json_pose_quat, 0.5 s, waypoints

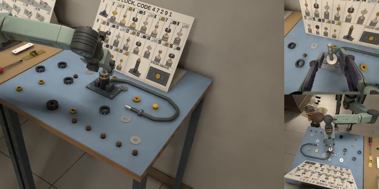R 793 -99 105, 64 21 -74, 28 -96 -3, 44. Base. Camera 80 -643 679, 70 37 -61, 52 -85 8
{"arm": {"position": [0.793, -0.099, 0.105], "rotation": [0.064, -0.925, -0.128, -0.353], "gripper": 0.044}, "base": [0.000, 0.000, 0.000]}

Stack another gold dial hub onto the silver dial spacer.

{"arm": {"position": [0.771, -0.105, 0.130]}}
